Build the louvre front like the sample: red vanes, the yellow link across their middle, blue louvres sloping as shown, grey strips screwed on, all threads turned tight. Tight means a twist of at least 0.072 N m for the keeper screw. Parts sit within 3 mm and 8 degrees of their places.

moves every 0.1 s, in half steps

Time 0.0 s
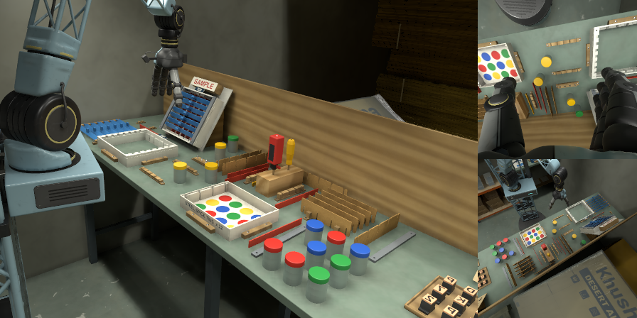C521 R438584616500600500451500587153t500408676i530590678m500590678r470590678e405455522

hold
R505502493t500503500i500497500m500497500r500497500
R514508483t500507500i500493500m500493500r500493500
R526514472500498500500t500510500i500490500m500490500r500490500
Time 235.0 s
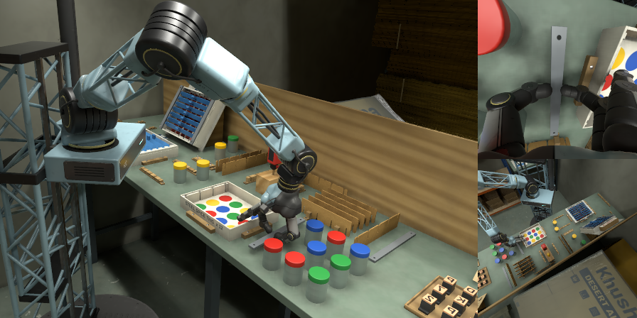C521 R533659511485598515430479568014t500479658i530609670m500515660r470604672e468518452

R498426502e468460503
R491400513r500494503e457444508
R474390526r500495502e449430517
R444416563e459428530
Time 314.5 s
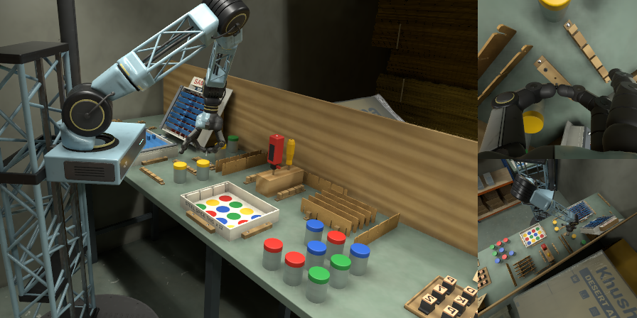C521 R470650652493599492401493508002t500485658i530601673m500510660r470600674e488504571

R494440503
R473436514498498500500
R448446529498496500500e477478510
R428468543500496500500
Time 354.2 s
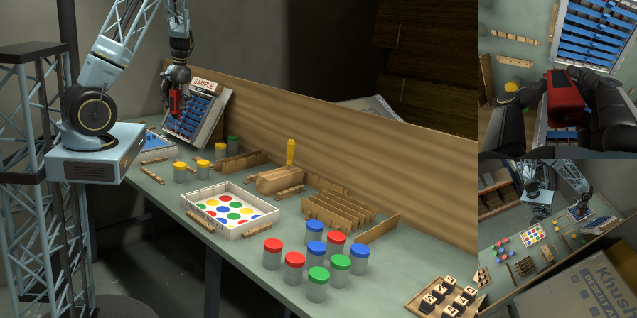C521 R434607675492599508422489562036t500471675i530524678m500531678r470498673e441470576

hold
hold
hold
hold
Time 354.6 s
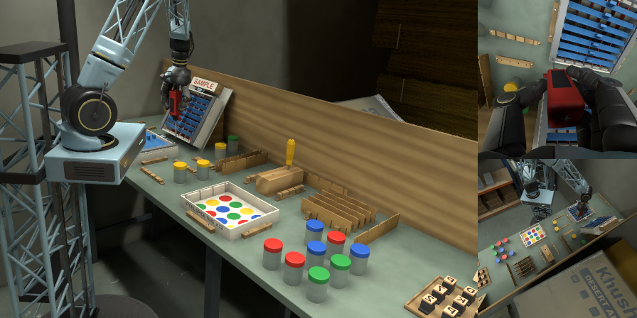C521 R435608675492599508422488562036t500471675i530524678m500531678r470498673e441470576

R497502494502500500500
R493506489t500521493i500484495
R493506489
R493506491500500502500
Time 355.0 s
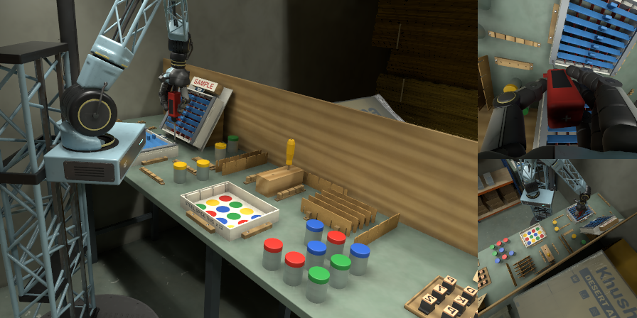C521 R433609673492599509422488562036t500471675i530524678m500531678r470498673e441469575

R495508494
R500508498
R500508500
R500506500
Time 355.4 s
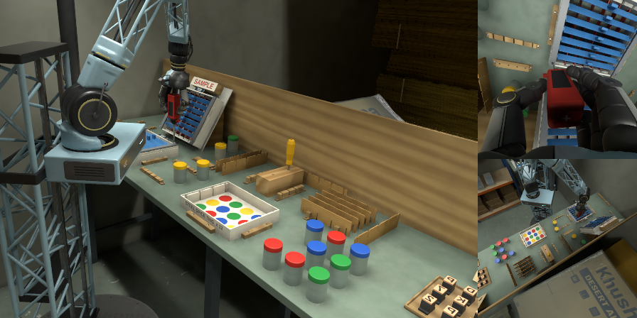C521 R433611673491599509422487562036t500471675i530524678m500531678r470498673e442470576

R500502498
hold
R500502500
hold
hold
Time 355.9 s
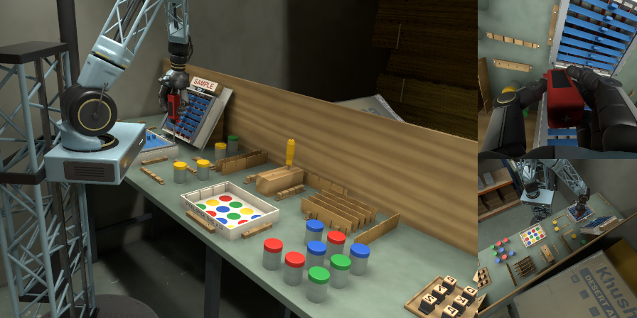C521 R433611673491599509422487562036t500471675i530524678m500531678r470498673e442470576

R500506500
R500512498
R500516498
R500518500
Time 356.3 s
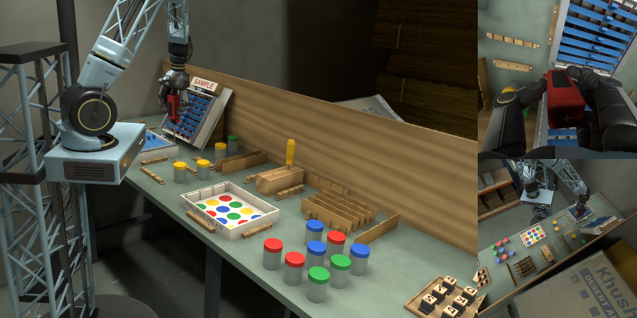C521 R433611673491599509422487562036t500472675i530524678m500531678r470498673e442470576

R500518500t500522492i500486496m500484496
hold
R500518498
R500518500
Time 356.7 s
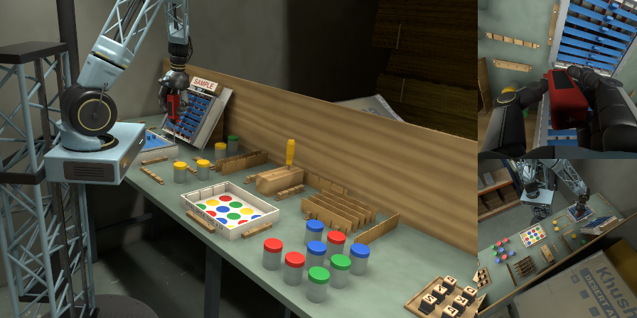C521 R433612673491599509422487562036t500473674i530525678m500532678r470498673e442470576

hold
hold
hold
R500516498
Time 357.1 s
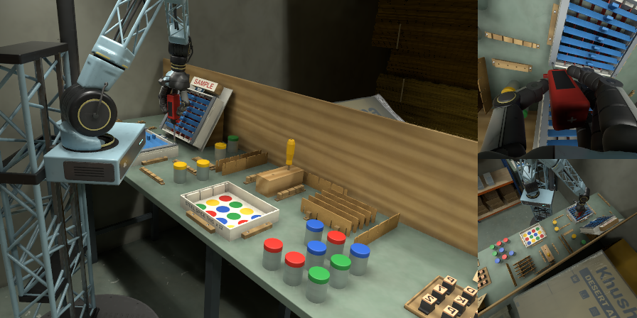C521 R433612673491599509422487562036t500474674i530526678m500533678r470498673e442471576

hold
hold
R500516498500502498500
hold
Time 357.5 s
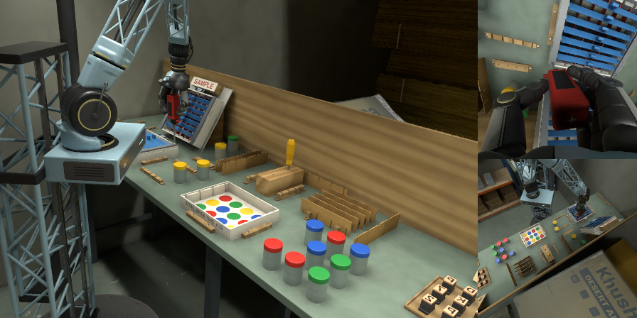C521 R433612673491599509423487562036t500474674i530526678m500533678r470498673e442470576

hold
hold
hold
hold
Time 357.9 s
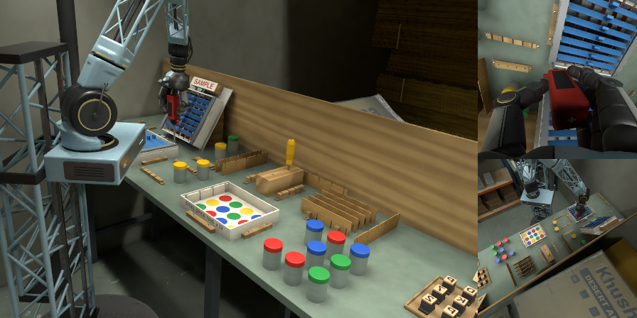C521 R433612673491599510423487562036t500474674i530526678m500533678r470498673e442470576

hold
hold
R502514500
R500514500
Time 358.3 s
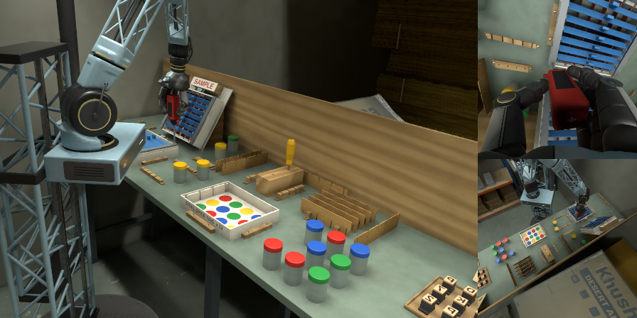C521 R433613673491599510423487562036t500474674i530526678m500533678r470498673e442471576

hold
R502516498
hold
hold
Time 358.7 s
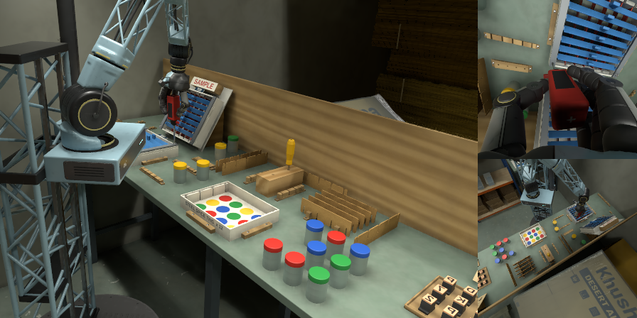C521 R433613673491599510423487562036t500474674i530526679m500533678r470498673e442471577

hold
hold
hold
R500512498
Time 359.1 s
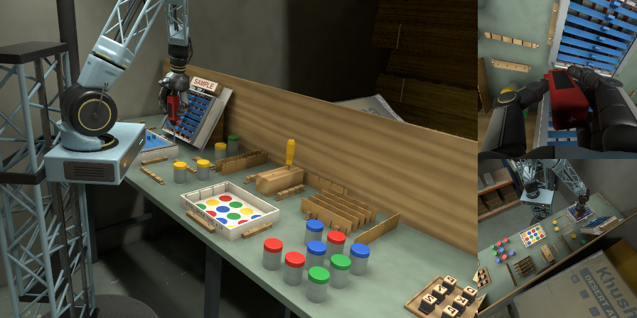C521 R433613673491599510422487562036t500474674i530526679m500533679r470498673e442471577

hold
hold
R500512498
hold
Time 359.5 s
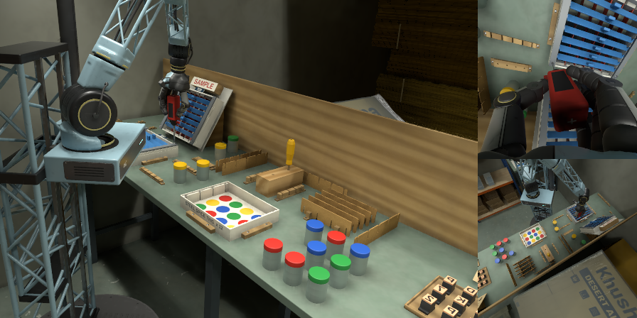C521 R433613673491599509422487561036t500474674i530524678m500534679r470498673e443471577

hold
R500510498500502500500
R502508498500500500500
R502508500500500500500
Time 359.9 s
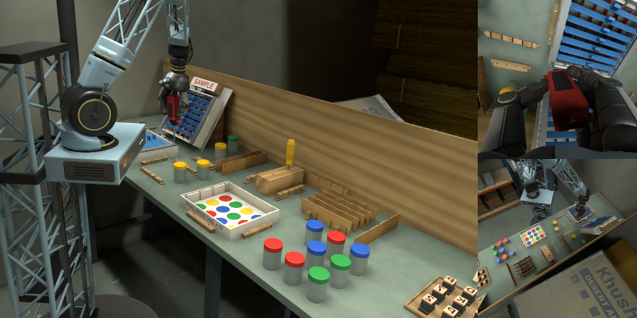C521 R433613673490599510421487560036t500474674i530524678m500534679r470498673e443471577

R500506500500498500500
R500504500
R500502500500498498500
R502500500500498498500
